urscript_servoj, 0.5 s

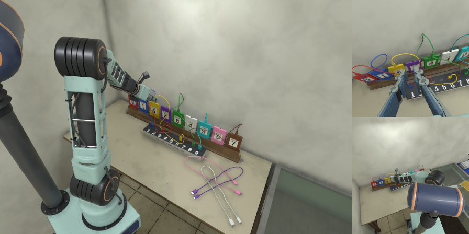R joints -26 9 18 123 -76 25 96, 499 292 268, 70 15 -70, 21 -98 1, 19. Torso joints 347. Base. Camera -70 -406 865, 57 53 -62, 70 -71 3
servoj([-0.4480, 0.1579, 0.3160, 2.1541, -1.3344, 0.4324, 1.6728])
rq_move(220)
set_torso([0.347])
set_base([0.000, 0.000, 0.0000])

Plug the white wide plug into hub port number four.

servoj([-0.2231, 0.1322, 0.3096, 2.2020, -0.9461, 0.3251, 0.9454])
